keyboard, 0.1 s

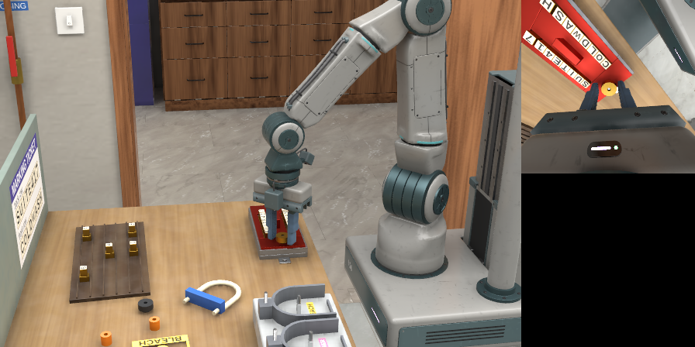R 44 692 1319, 0 100 0, 85 0 -52, 35. Base. Camera 737, 0 39 92, 100 0 0

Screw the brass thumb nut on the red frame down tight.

> f1 q13
